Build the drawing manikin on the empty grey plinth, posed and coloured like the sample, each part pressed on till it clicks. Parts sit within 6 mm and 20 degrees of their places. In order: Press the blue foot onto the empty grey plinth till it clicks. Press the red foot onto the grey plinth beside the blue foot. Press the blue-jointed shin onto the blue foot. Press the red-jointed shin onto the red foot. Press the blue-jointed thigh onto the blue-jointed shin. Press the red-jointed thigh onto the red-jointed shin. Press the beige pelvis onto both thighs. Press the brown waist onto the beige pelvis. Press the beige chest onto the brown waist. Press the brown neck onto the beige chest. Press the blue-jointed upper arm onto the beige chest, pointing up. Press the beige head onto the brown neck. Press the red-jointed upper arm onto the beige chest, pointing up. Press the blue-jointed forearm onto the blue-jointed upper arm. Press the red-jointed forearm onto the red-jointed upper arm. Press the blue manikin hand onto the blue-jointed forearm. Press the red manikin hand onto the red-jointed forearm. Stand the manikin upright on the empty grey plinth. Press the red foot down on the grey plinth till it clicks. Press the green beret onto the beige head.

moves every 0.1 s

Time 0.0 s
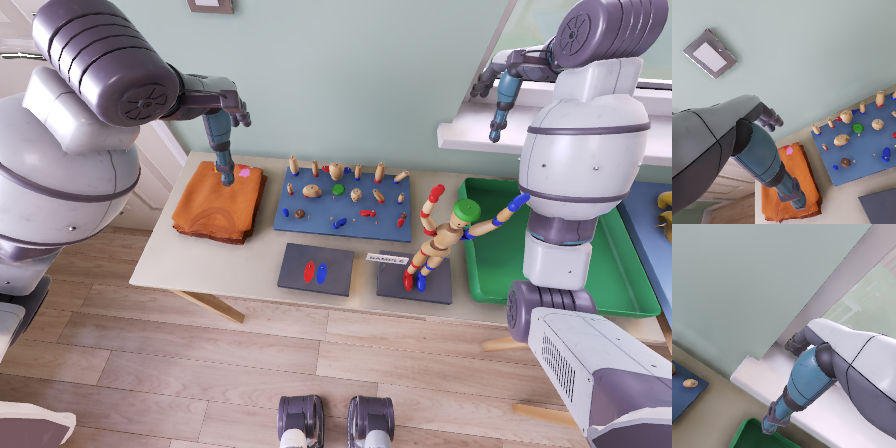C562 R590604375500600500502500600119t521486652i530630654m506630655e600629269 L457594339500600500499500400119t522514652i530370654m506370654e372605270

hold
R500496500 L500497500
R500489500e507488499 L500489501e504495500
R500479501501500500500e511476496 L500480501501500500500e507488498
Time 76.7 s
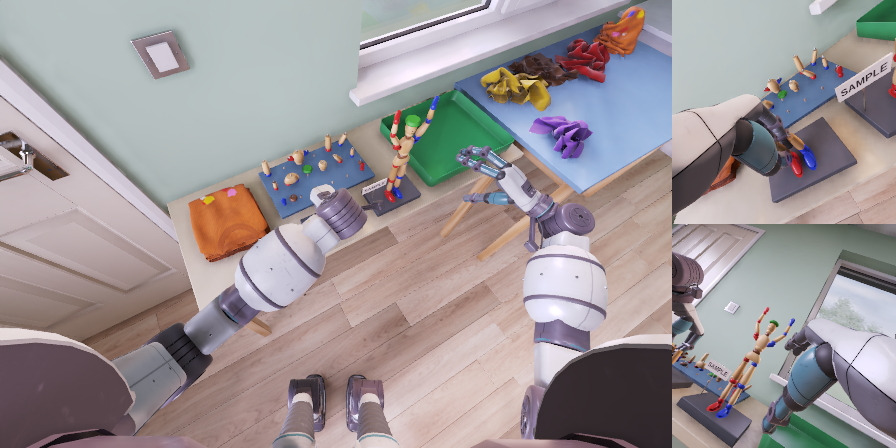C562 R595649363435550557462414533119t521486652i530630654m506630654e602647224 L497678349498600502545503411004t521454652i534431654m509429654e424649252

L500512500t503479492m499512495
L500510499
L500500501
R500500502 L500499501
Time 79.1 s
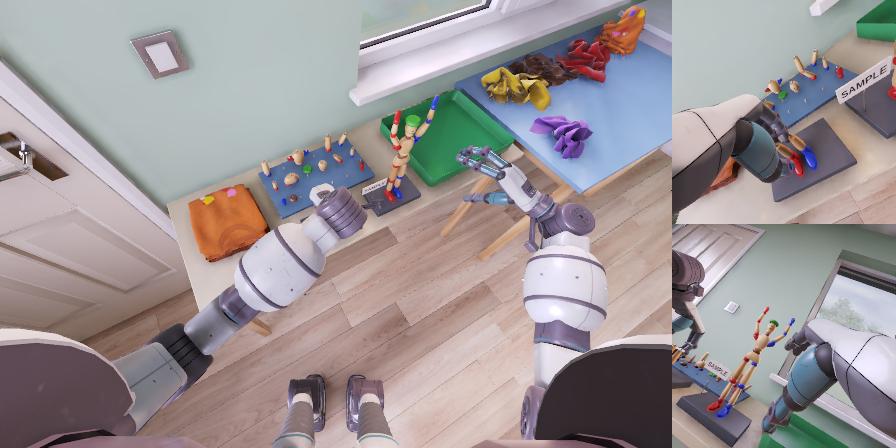C562 R595649363435550557462414533119t521486652i530630654m506630654e602647223 L497676348498600502545502411030t521467654i534417654m509417654e424649252

L500471500
L499474500e501496512
L494480505499502500500
L485485514499505500500
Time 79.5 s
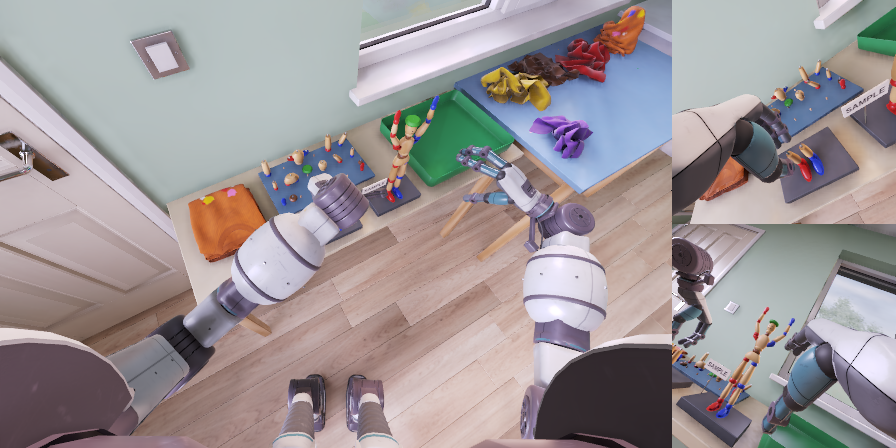C562 R595650363435550557462413533119t521486652i530630654m506630654e602647224 L496665349498600502544502410030t521467654i534417654m509417654e424648256

L475491523499508500500
L466495531500511500500
L460497535500513500500
L458499537500513499500e457480511
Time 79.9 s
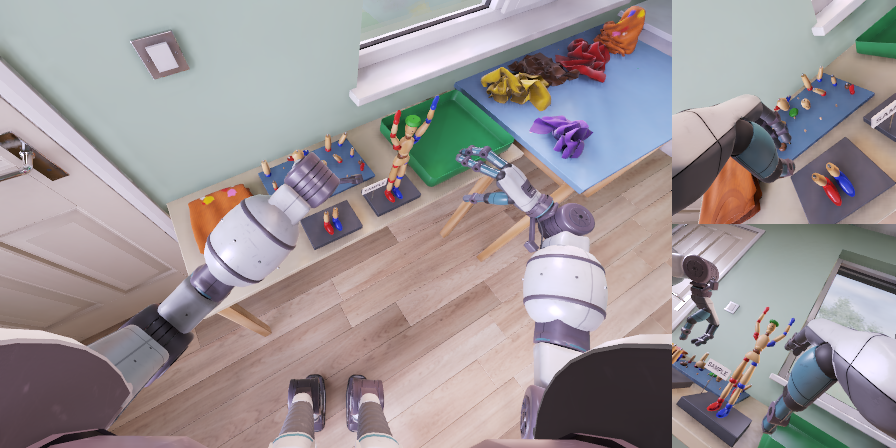C562 R595650363435550557462414533119t521486652i530630654m506630654e602647223 L486663359498600501533502406030t521467654i534417654m509417654e412643260

L458501537500513499500
L458502538500513499500
L459503538500513499500
L459503539500513499500
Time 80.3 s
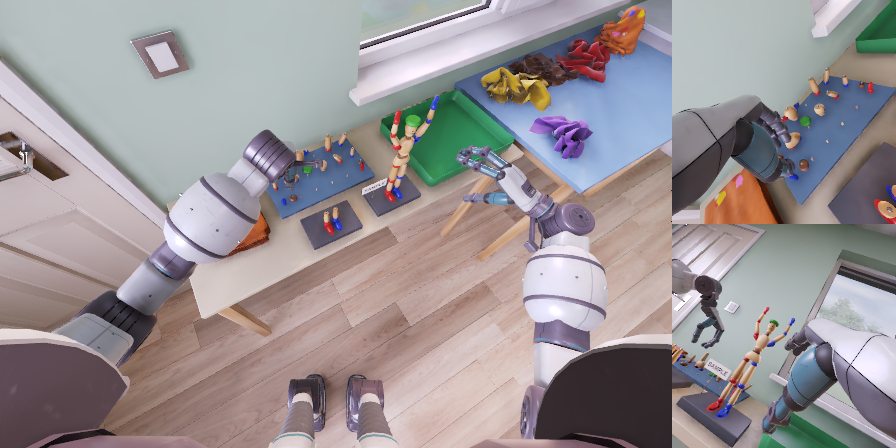C562 R595650363435550557462414533119t521486652i530630654m506630654e602647223 L468663376498600500513501401030t521467654i534417654m509417654e398635265

L459504538500513498500
L459504539500512498500
L460505537500512499500e476477513
L463505534501511499500e479478513
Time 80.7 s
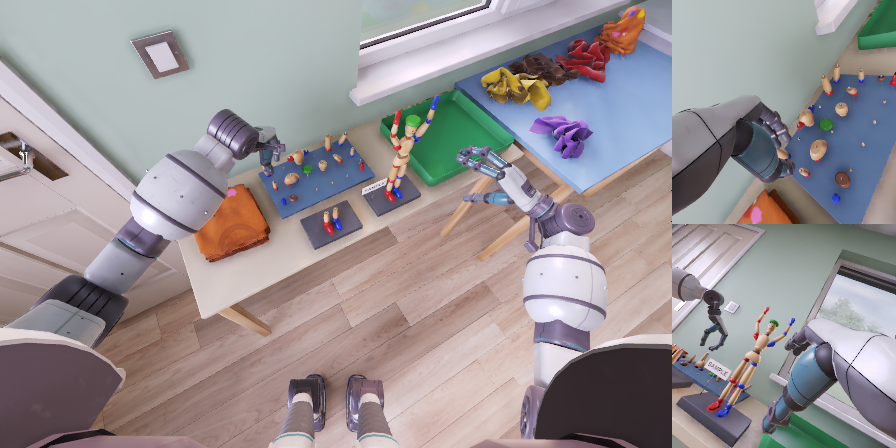C562 R595650363435550557462414533119t521486652i530630654m506630654e602647223 L452665391499600499495499400030t521467654i534417654m509417654e388626271

L470505527501509499500
L479506518500506499500
L489504510500504499500
hold
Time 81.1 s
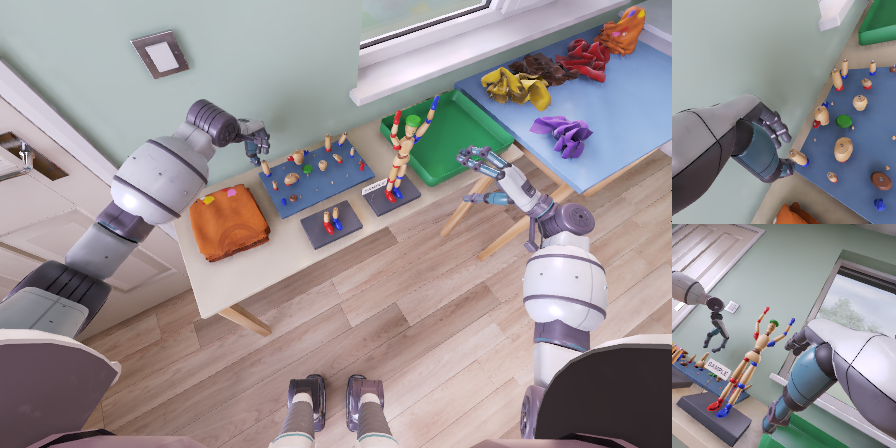C562 R595650363435550557462414533119t521486652i530630654m506630654e602647223 L443666399500600499486499401030t521467654i534417654m509417654e383621274

hold
hold
hold
hold
L502504499
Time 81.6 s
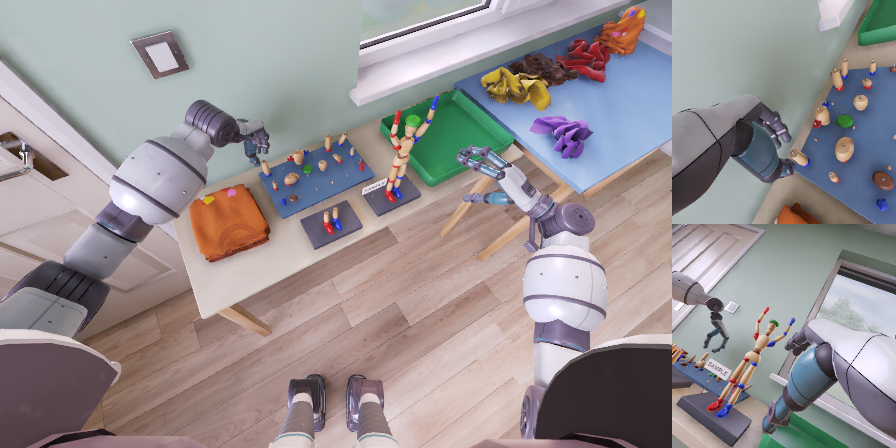C562 R595650363435550557462414533119t521486652i530630654m506630654e602647223 L442667400500600500485500401030t521467654i534417654m509417654e383620274

L505508499
L506515498
L505519499
L503522499
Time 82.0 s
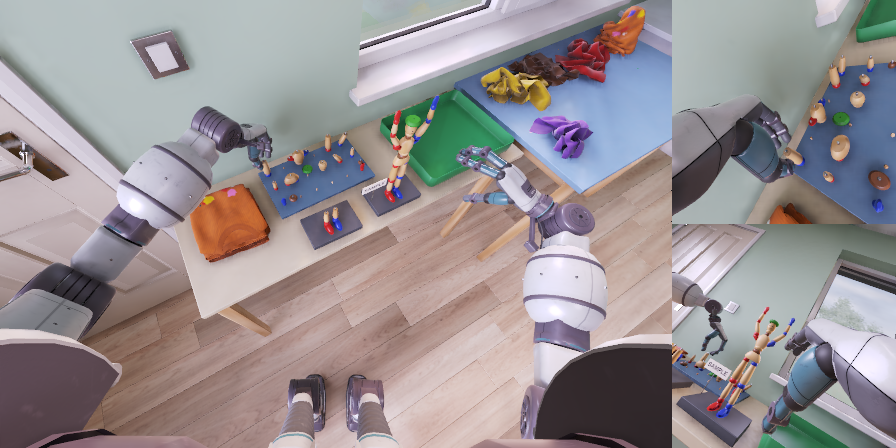C562 R595650363435550557462414533119t521486652i530630654m506630654e602647223 L444672399500600499485499401030t521467654i534417654m509417654e385622273

L502520499
L500516500
L500511500
L500507500
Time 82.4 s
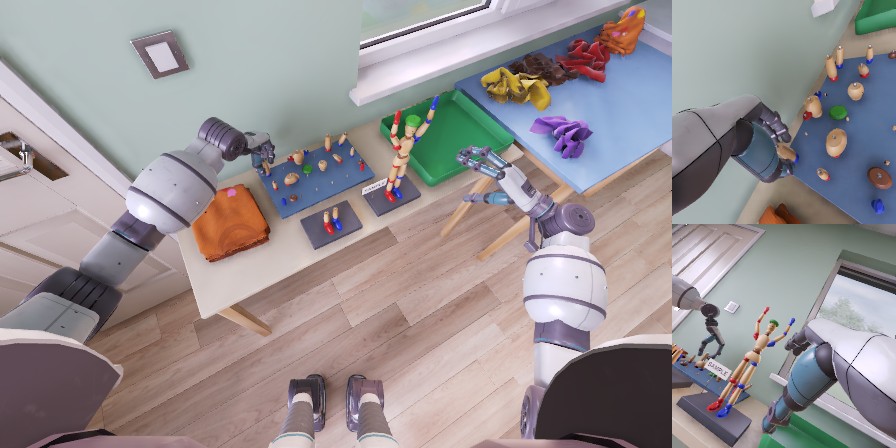C562 R595650363435550557462414533119t521486652i530630654m506630654e602647223 L445679399500600499485499401030t521467654i534417654m509417654e387624272

L500505499
hold
L500501500
hold
hold
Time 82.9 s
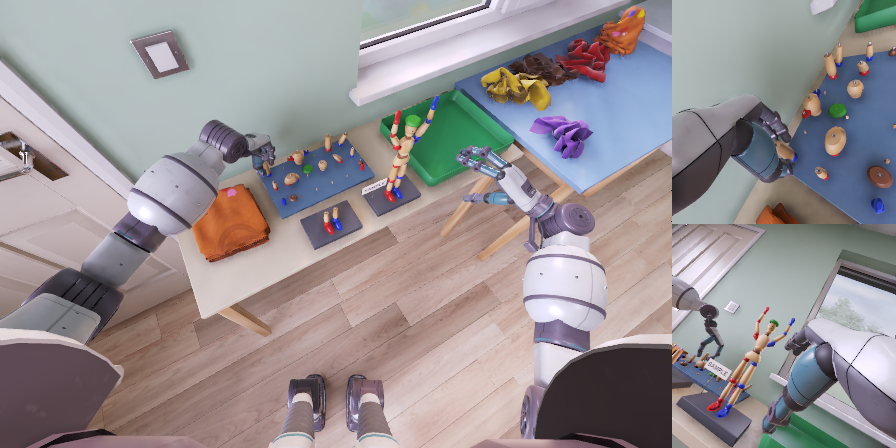C562 R595650363435550557462414533119t521486652i530630654m506630654e602647223 L445680399500600500485500401030t521467654i534417654m509417654e387625272

Lt500496500i500502501m500503500
Lt500494500i500504501m500505500
Lt500494500i500505500m500505500
Lt500495500i500507500m500505500
Lt500495500i500507500m500505500
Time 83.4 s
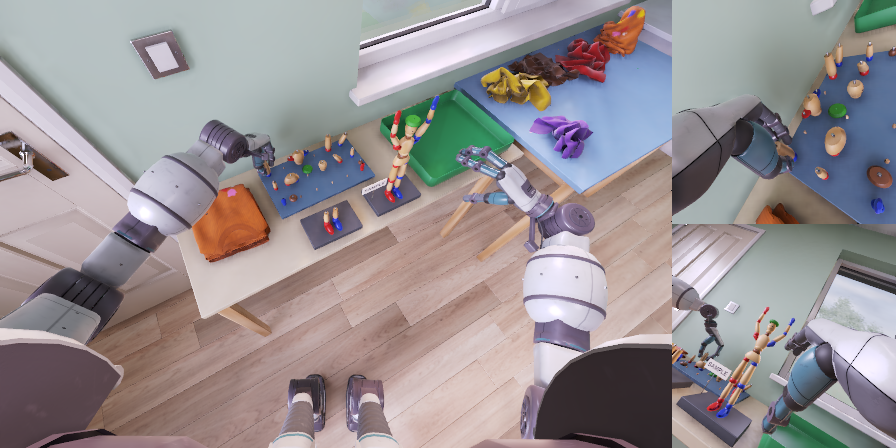C562 R595650363435550557462414533119t521486652i530630654m506630654e602647223 L445680399500600500485500401018t521461654i534422655m509423655e387625272

Lt500495500i500506500m500505500
Lt500500499i500507500m501500500
Lt500495498i499503499m500502499
Lt501487496i498505497m500505497
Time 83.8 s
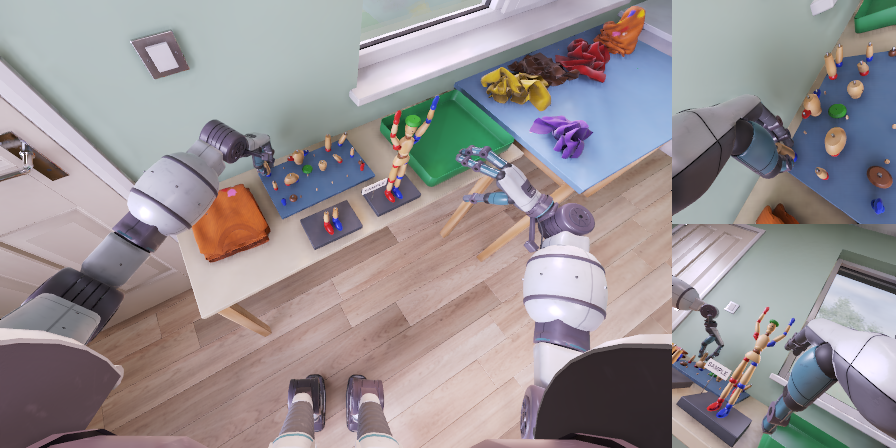C562 R595650363435550557462414533119t521486652i530630654m506630654e602647223 L445680399500600500485500401014t521460654i535427656m509425655e387625272

Lt502484496i498505497m499507497
Lt502486496i499506498
Li499507498
L500497500
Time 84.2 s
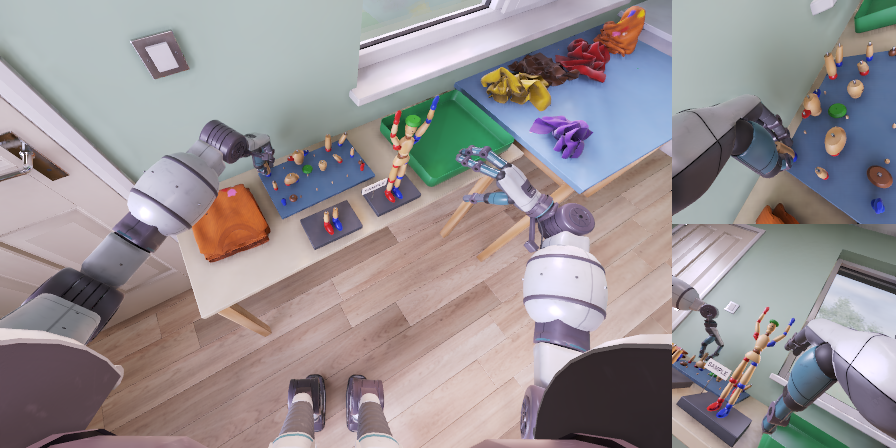C562 R595650363435550557462414533119t521486652i530630654m506630654e602647223 L445680399500600500485500401012t521458653i534426655m509425655e387625272

L500492500
L502485498
L507481494
L516479487
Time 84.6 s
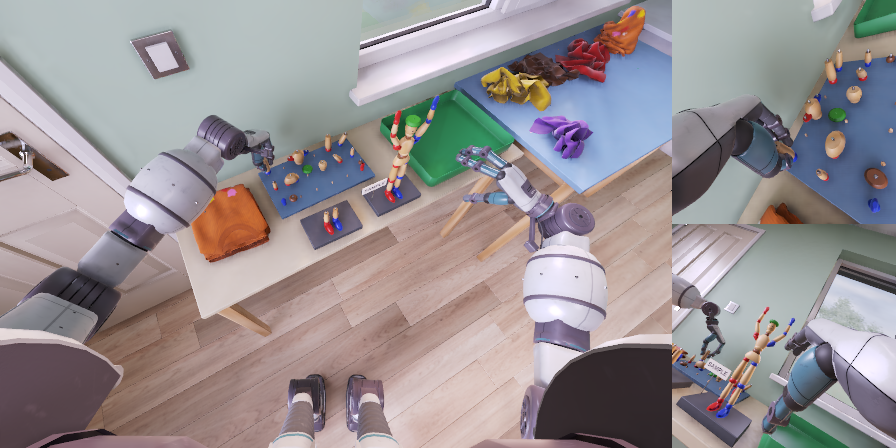C562 R595650363435550557462414533119t521486652i530630654m506630654e602647223 L446675398500600500485500401011t521457653i534426655m508425655e386624272

L527477479
L536477472500501500500
L541478468t501486496i498508497m500508497
L543481466t502484495i498509497m500509496
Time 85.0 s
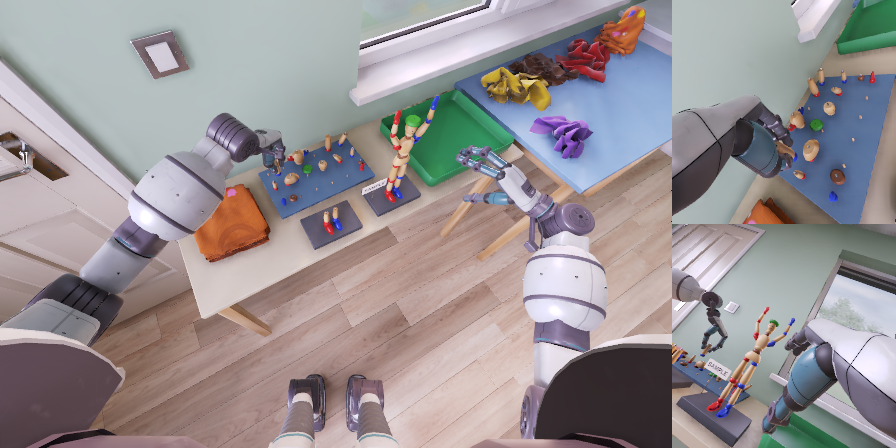C562 R595650363435550557462414533119t521486652i530630654m506630654e602647223 L457667390500600500484500401011t521457653i534426655m508425655e387626269

L544484465499501500500t502483495i498510497m500510496
L545487465e514510498
L545488465499501500500e516510499
L546488465e519512500
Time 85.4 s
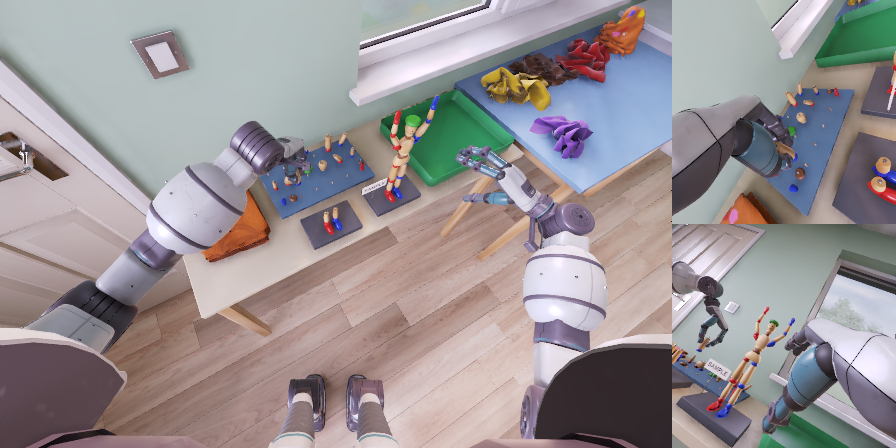C562 R595650363435550557462414533119t521486652i530630654m506630654e602647224 L477660374501600500483500401011t521457653i534427655m509425655e393631268

L546490464499501500500
L544491466
L541491469
L534493476500501500500
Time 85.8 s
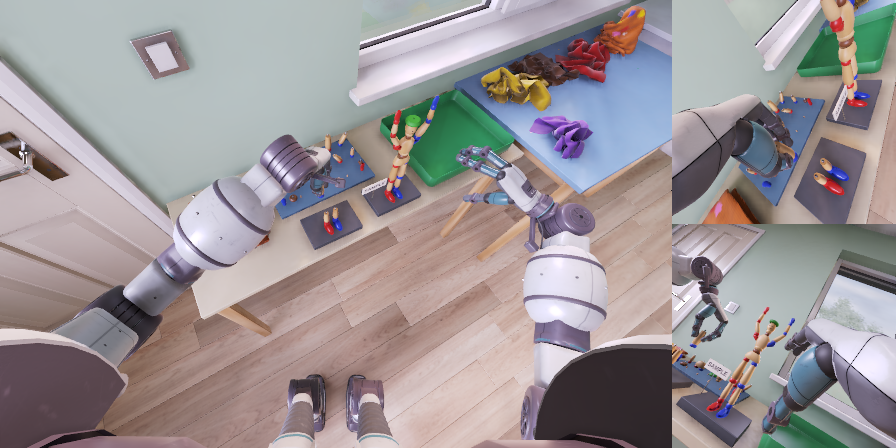C562 R595649363435550557462414533119t521486652i530630654m506630654e602647223 L494656359501600500483500402011t521457653i534427655m509425655e402636267

L524497483
L512499491
L505500496
L501500499499500500500
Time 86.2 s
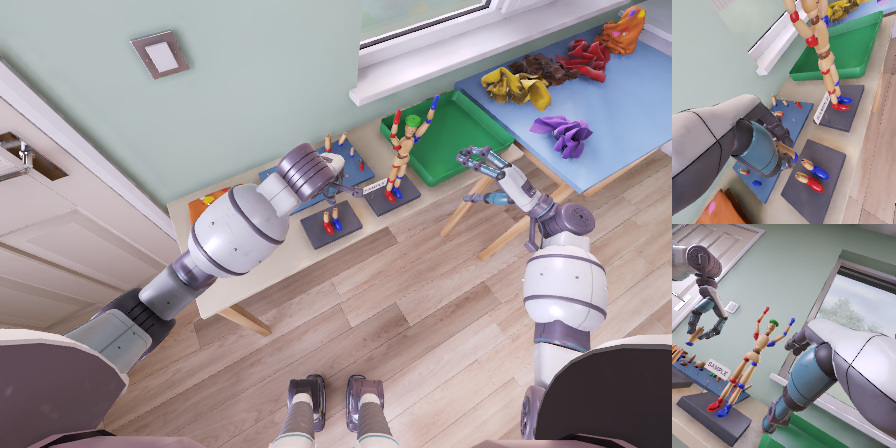C562 R595650363435550557462414533119t521486652i530630654m506630654e602647223 L501655355500600500482500402011t521457653i534427655m509425655e407638266

hold
hold
hold
L500500500
L501501499
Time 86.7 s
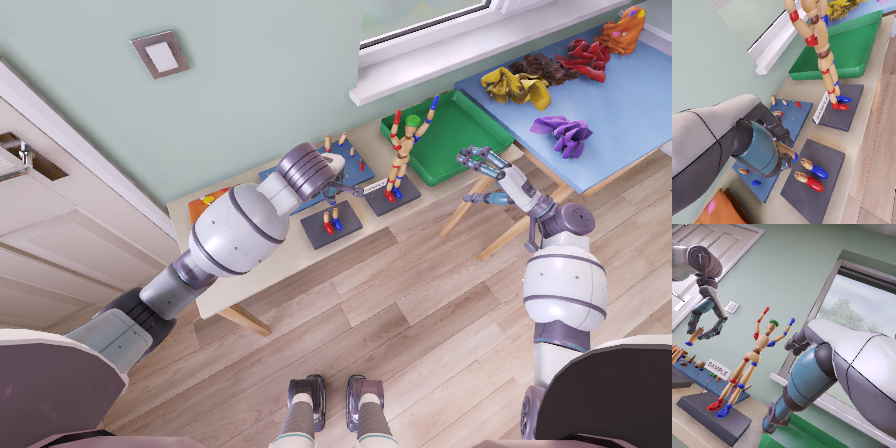C562 R595650363435550557462414533119t521486652i530630654m506630654e602647223 L501655354500600499482499402011t521457653i534427655m509425655e407638267

L503501497
L504502496500500501500
L504502496
L504502496501500501500
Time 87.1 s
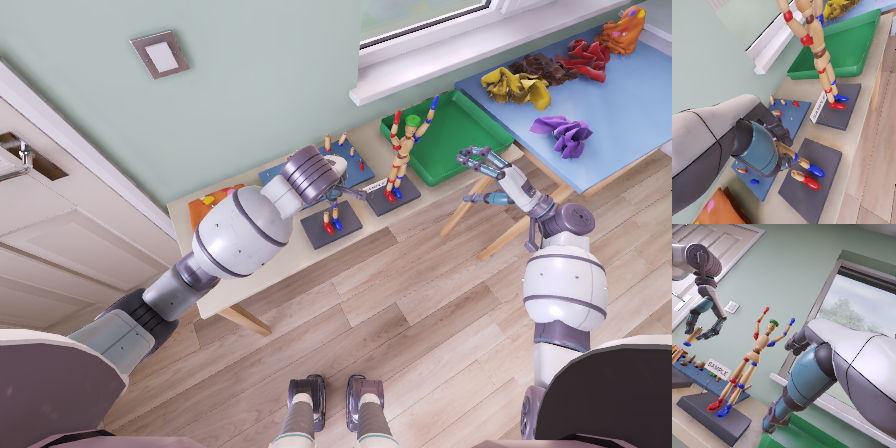C562 R595650363435550557462414533119t521486652i530630654m506630654e602647223 L502656353500600499482499402011t521457653i534427655m509425655e408639266

L503503497
L503504497500500501500
L502505498
L501504499
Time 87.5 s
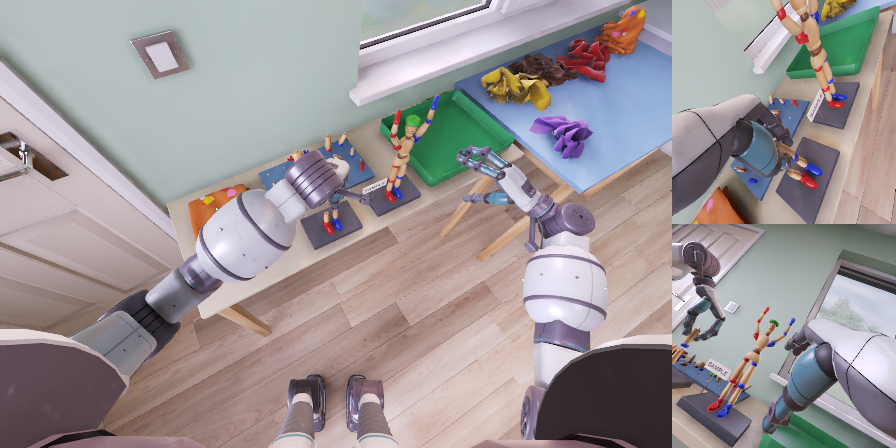C562 R595650363435550557462414533119t521486652i530630654m506630654e602647223 L504657352498600500482499402011t521457653i534427655m509425655e409640266

L500503500
L500502500
L500503500
L500503500
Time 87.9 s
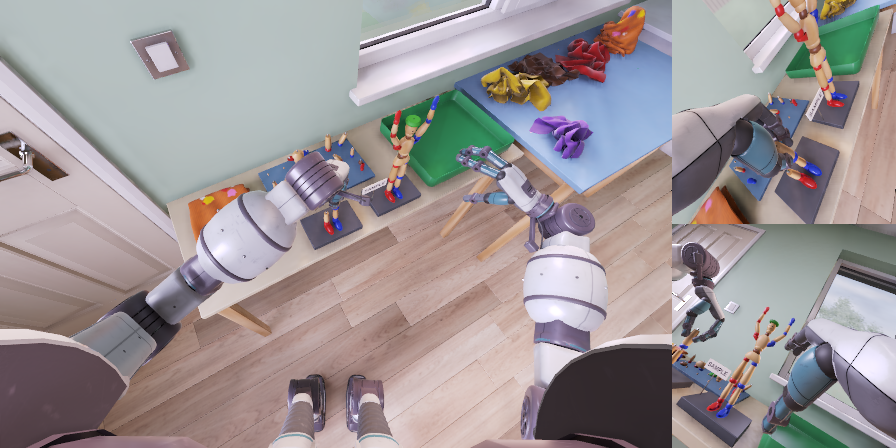C562 R595650363435550557462414533119t521486652i530630654m506630654e602647223 L504658352498600500482499402011t521457653i534427655m509425655e409640265

L500504500
L500505500
L500506500
L500505500
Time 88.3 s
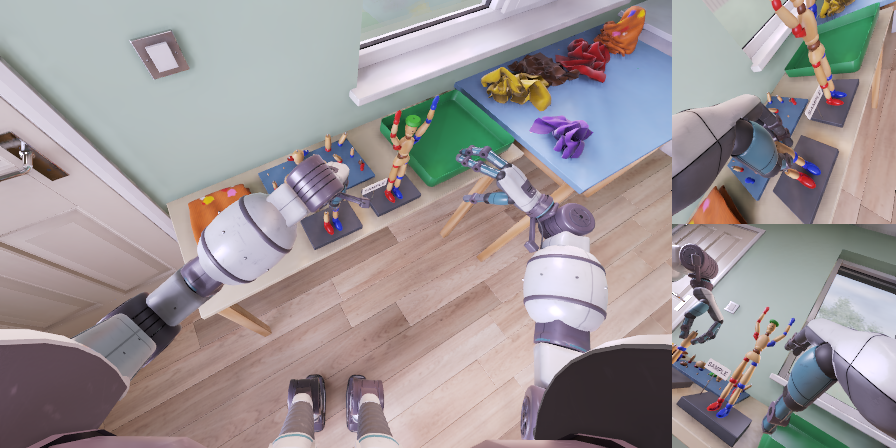C562 R595650363435550557462414533119t521486652i530630654m506630654e602647223 L504660352498600500482499402011t521457653i534427655m509425655e409640264

L500503500
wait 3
L500500500
hold
Lm499511495
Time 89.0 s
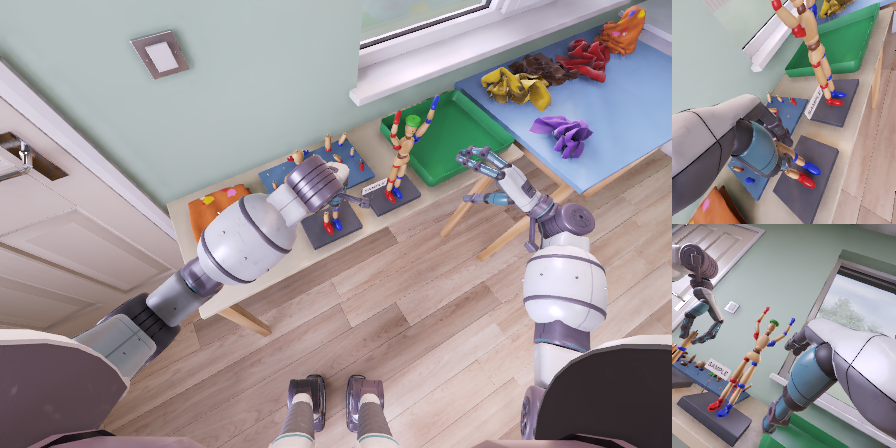C562 R595650362435550557462414533119t521486652i530630654m506630654e602647223 L504660352498600500482499402011t521457653i534427655m509425655e409640264

hold
hold
hold
Lt503479493i498511496m499512494
Lt504473490i497514495m499515493
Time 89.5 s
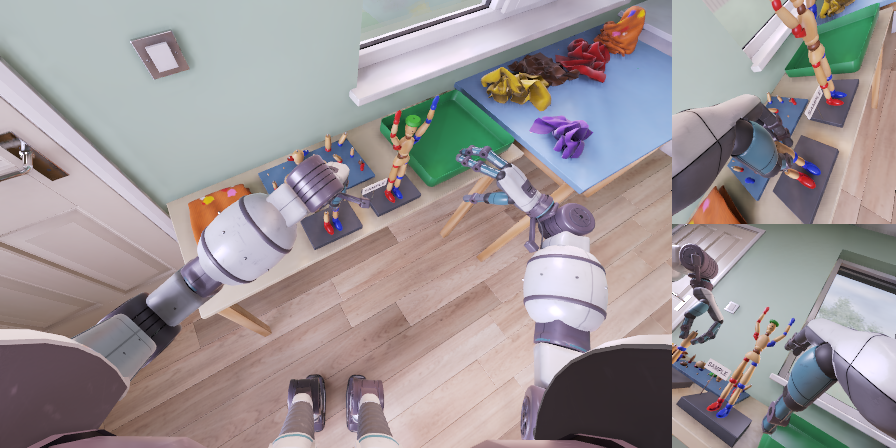C562 R595650363435550557462414533119t521486652i530630654m506630654e602647223 L504660352498600500482499402011t521457653i534427655m509425655e409640264

Lt504472489i497515494m499515492
L500502500t503478492i498512495m500513494
L500504500t503481494i498511496m500512495
L500506500t503479493i498512496
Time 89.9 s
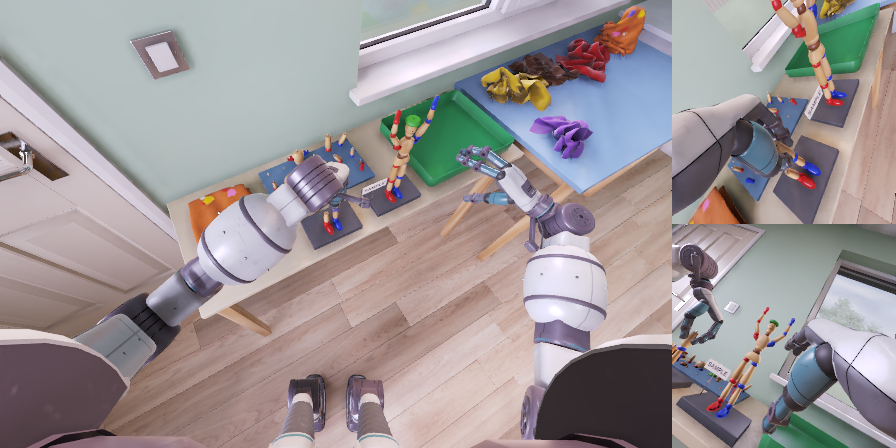C562 R595649363435550557462414533119t521486652i530630654m506630654e602647223 L504660352499600500482500402010t522457653i534427655m508426654e409640264

R500501500 L500508500t503476492i497513496m500514494
L500510500t503473490i497515495m500515493
L500511500t503472489i497515494
L500512499t503471488m499514494
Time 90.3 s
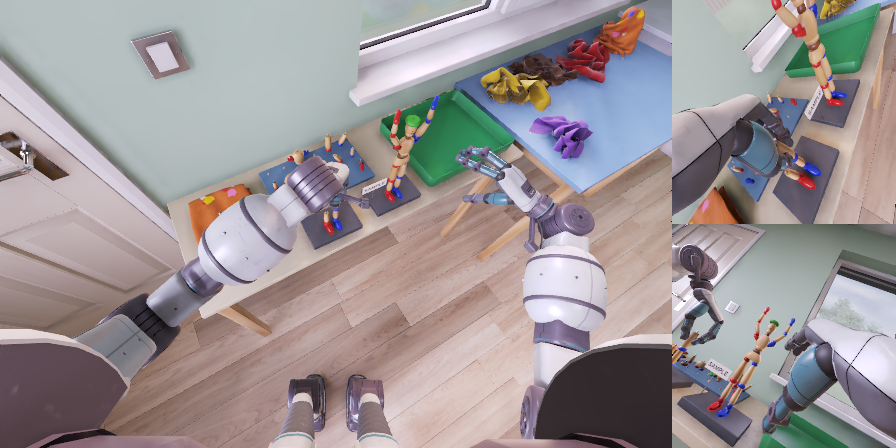C562 R595650363435550557462414533119t521486652i530630654m506630654e602647224 L504661353499600501482500402010t522457653i535428655m509426654e409640264

L500513499
R500501501 L500500501500500500500
L499499501
L500498502500500500500
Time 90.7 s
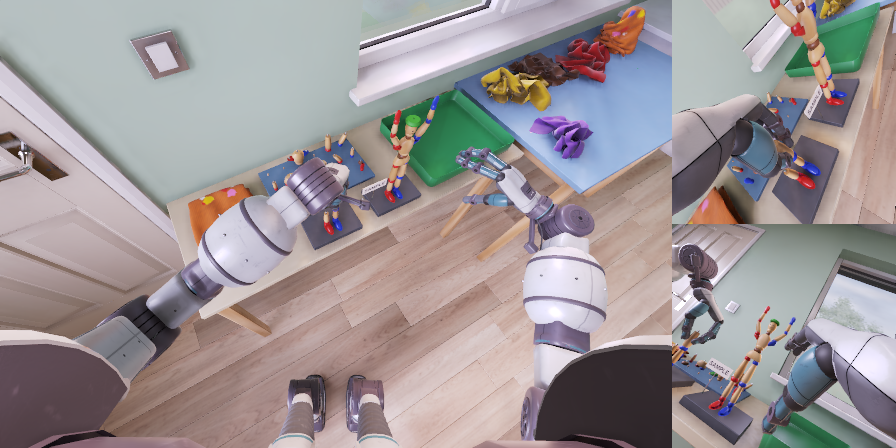C562 R595650362435550557462414534119t521486652i530630654m506630654e602647223 L504661352499600501482501402009t522456652i535429654m508425655e409641263

hold
L500499500
hold
L500500500
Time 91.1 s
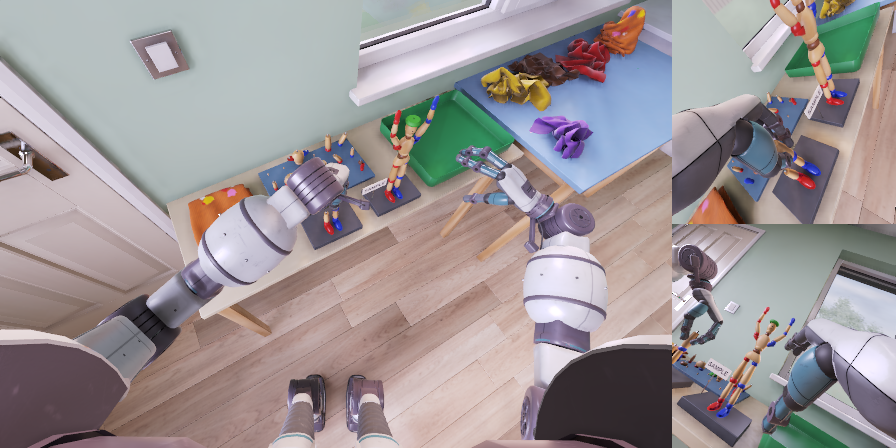C562 R595650362435550557462414533119t521486652i530630654m506630654e602647223 L504661352498600501482500402009t522456652i535429654m508425655e409641263

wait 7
Lt503475490i497512495m500514493
Lt501488496i498506498m500507497
Lt500501500i500499500m500500501
Lm500499500
Li500499500m500499500
Lt500499500i500499500m500499500
Lt500501500i500498500m500498500
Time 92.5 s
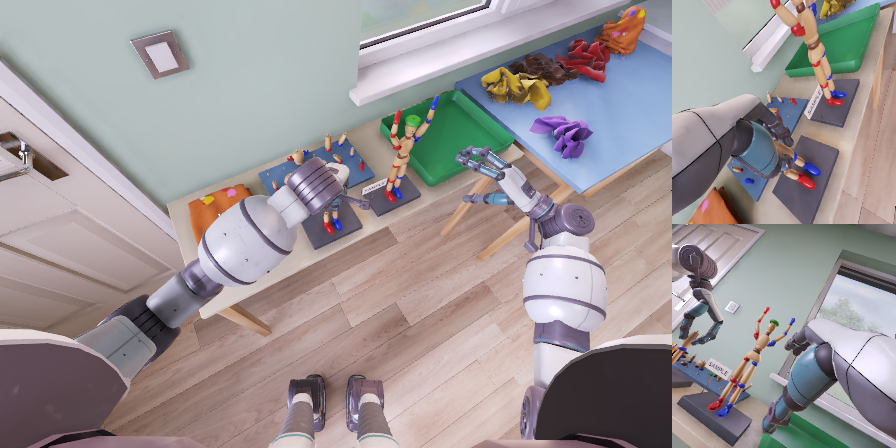C562 R595650362435550557462414533119t521486652i530630654m506630654e602647223 L504661352498600501482500402014t521459653i535426654m507423655e409641263

Lt500505500i500493500m500494500
Lt500509500i500489500m501492499
Li499492500m501496499
Lt500504500i499497500
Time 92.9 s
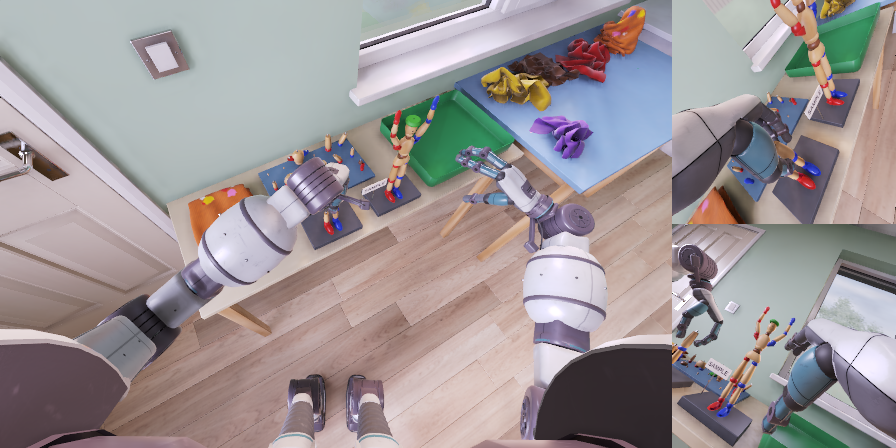C562 R595650362435550557462414533119t521486652i530630654m506630654e602647223 L504661352498600501482500402031t521467653i534416654m508416654e409641263

Li499500500m501501500
hold
L500496500
L500490499
L500480500499500500500
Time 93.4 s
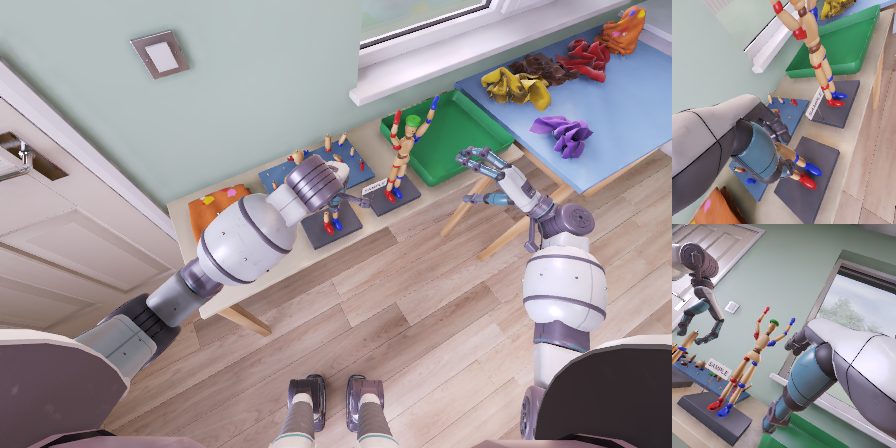C562 R595650362435550557462414533119t521486652i530630654m506630654e602647223 L504659352498600501482500402030t521467653i534417654m509417655e409640264

L500472500
L500471502
L499478503
L495485513500497500500
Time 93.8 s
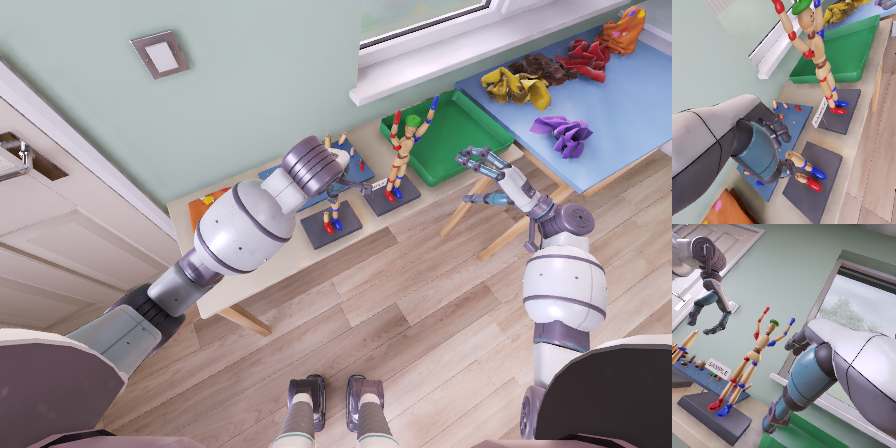C562 R595650362435550557462414533119t521486652i530630654m506630654e602647223 L503648353499600500482500402030t521468653i534417654m509417655e411639269

L490490526500493500500
L486496540500490500500e508493520
L485501550500488500500e510492523
L487507554500487500500
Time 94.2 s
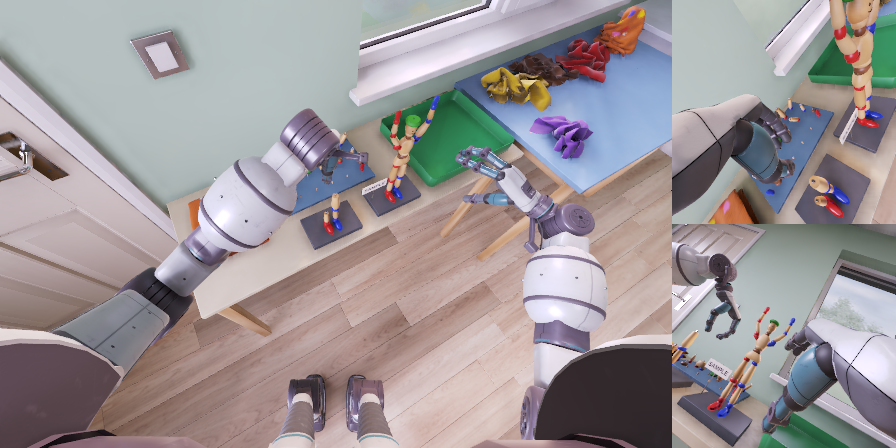C562 R595650362435550557462414533119t521486652i530630654m506630654e602647223 L498647370499600499497499400030t521468653i534417654m509417655e414637276

L490512554500486500500
L494515554501486500500
L497517554501486500500
L499519554502486500500e527492524
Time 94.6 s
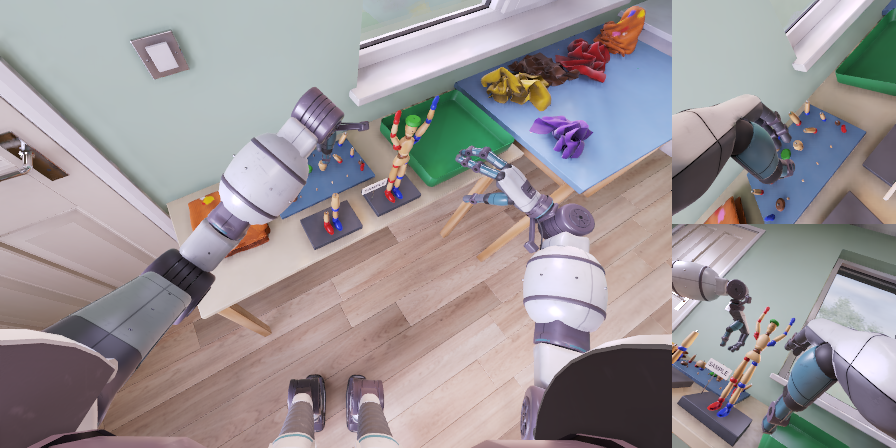C562 R595650362435550557462414533119t521486652i530630654m506630654e602647223 L496653392500600498517498401030t521468653i534417654m509417655e424635285

L499520554502486500500e527490525
L500521553502486500500e530488525
L501520553501485500500e534486526
L501519550502486500500e534484526
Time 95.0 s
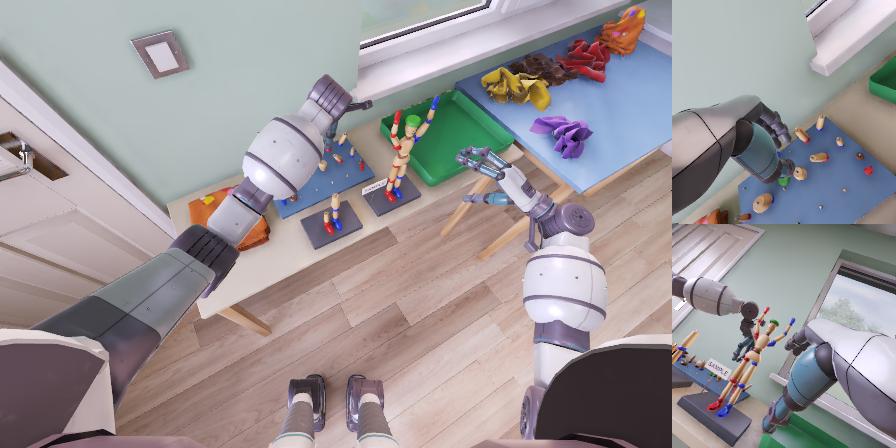C562 R595650362435550557462414533119t521486652i530630654m506630654e602647223 L496661414500600498536498407030t521467653i534417654m509417655e437629296

L501518545502487501500e532483525
L501515535502490501500e525485519
L501510523502493500500
L500507511
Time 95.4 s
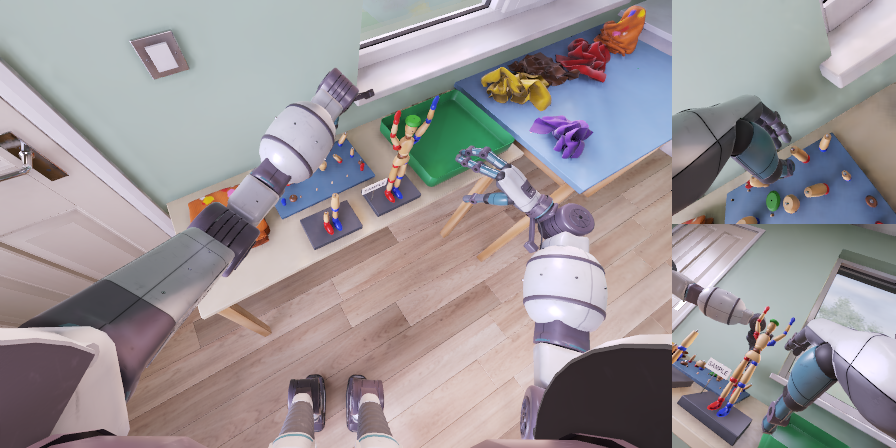C562 R595650362435550557462414533119t521486652i530630654m506630654e602647223 L496667426500600498547499412030t521467653i534417654m509417655e447623305

hold
hold
hold
hold
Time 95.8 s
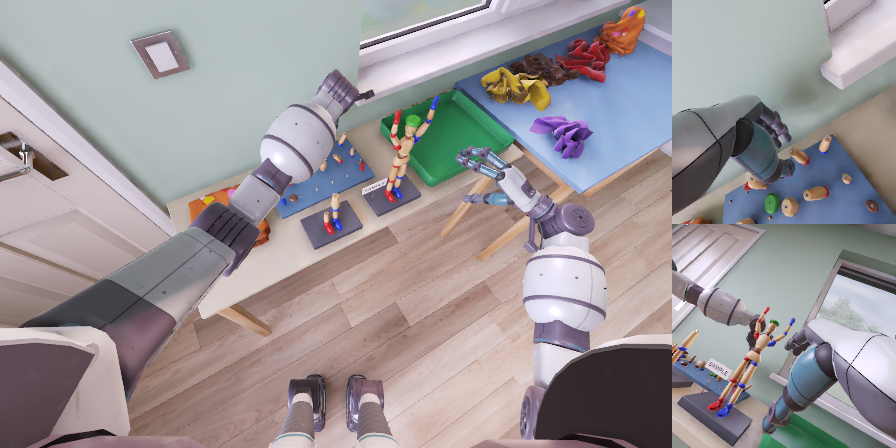C562 R595650362435550557462414533119t521486652i530630654m506630654e602647223 L496667427500600500548500412030t521467653i534417654m509417655e448623305

L502503502
L503506504
L504513505
L504518504
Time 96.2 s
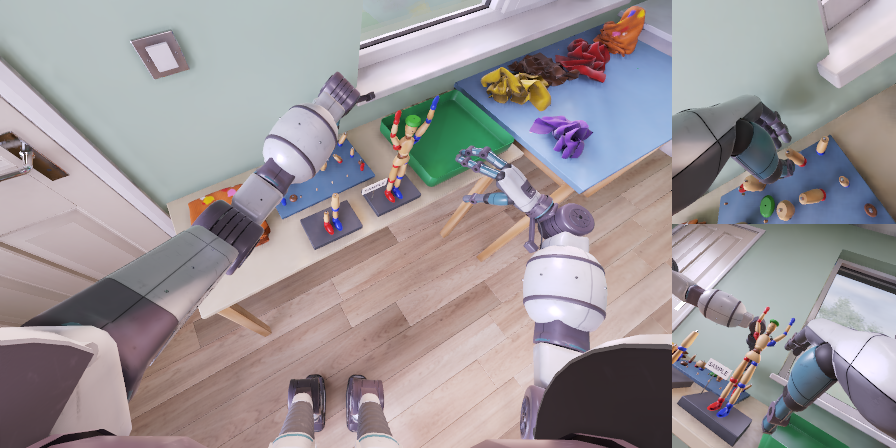C562 R595650363435550557462414533119t521486652i530630654m506630654e602647223 L497671428500600500548500412030t521467653i534417654m509417655e450622306

L503521502
L501520501
L500517500
L500512499
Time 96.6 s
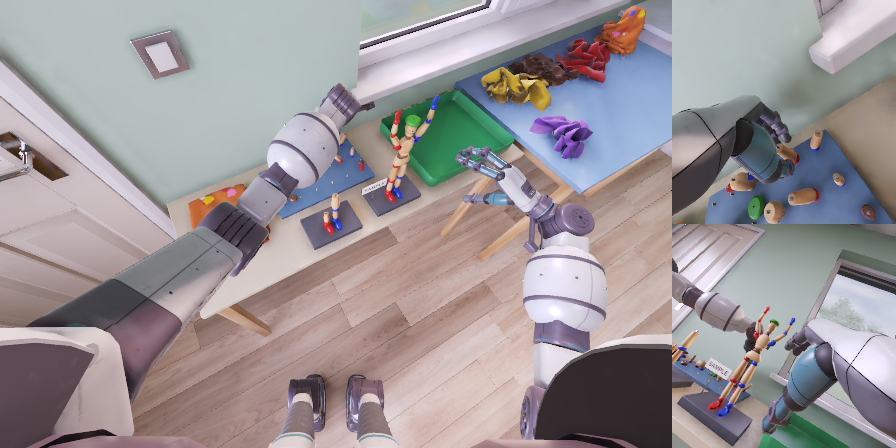C562 R595650362435550557462414533119t521486652i530630654m506630654e602647223 L498678429500600500548500412030t521467653i534417654m509417655e452623305

L500507500
L500504500
hold
hold
Lt500499500i500501500m500502500
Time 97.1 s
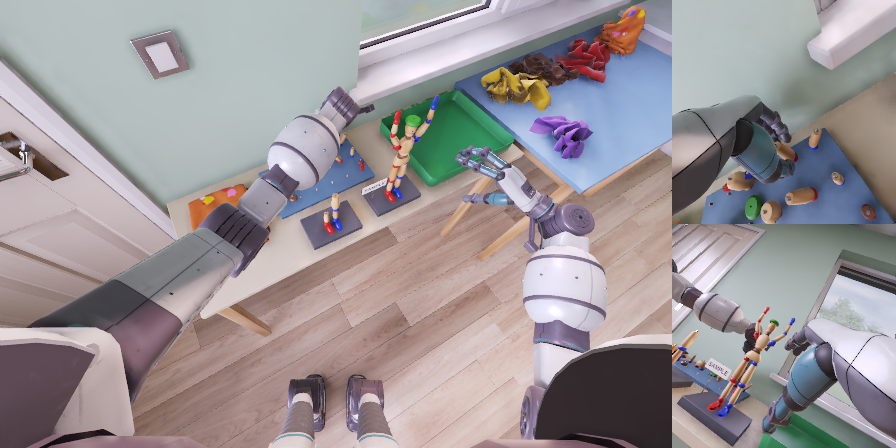C562 R595650362435550557462414533119t521486652i530630654m506630654e602647223 L497680429500600500548500412030t521467653i534417654m509417655e452623305

Lt500496500i500504500m500505500
Lm500505500
Lt500496500i500504500m500505500
Lt500497500i500504500m500505500
